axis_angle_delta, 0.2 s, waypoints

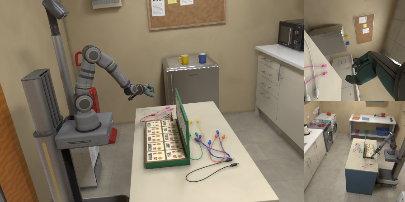R 448 262 170, 64 25 -72, 19 86 47, 16, tips 13 19 104, 13 60 105, 5 36 62. Base. Camera 450 -1336 756, -1 93 -37, 100 -3 -9

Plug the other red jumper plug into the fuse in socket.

position: -1.0 1.6 -3.2; rotation: -0.71 -0.27 0.65 24.1; gripper: 1.6; thumb: 0.0 0.0 0.0; index: 0.0 0.0 0.0; middle: 0.0 0.0 0.0
base: 0.0 0.0 0.0
